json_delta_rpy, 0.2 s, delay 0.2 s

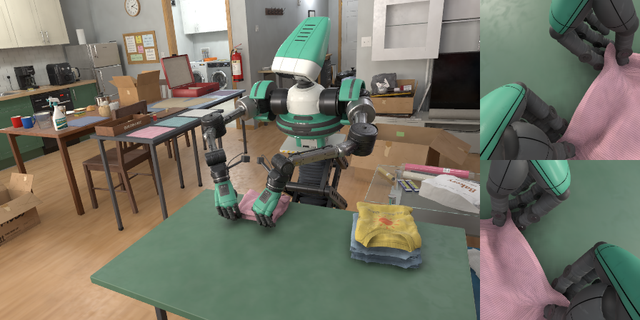R 619 -89 20, -38 1 -92, 80 50 -32, 4, tips 16 34 125, 22 54 127, 4 53 126, -12 47 122, -28 49 109. L 619 29 20, -38 0 -92, -80 50 33, 2, tips 16 -36 126, 22 -54 127, 4 -52 127, -13 -47 122, -28 -49 109. Base. Camera 1558 480 628, -82 -47 -34, -47 88 -9

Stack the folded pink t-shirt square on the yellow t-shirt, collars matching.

{"right": {"position": {"x": -1.7, "y": -0.1, "z": 21.4}, "rotation": {"roll": -0.2, "pitch": -2.0, "yaw": 0.0}, "grip": 0.00}, "left": {"position": {"x": -1.3, "y": 0.0, "z": 21.9}, "rotation": {"roll": 0.0, "pitch": -2.2, "yaw": 0.0}, "grip": 0.00}}
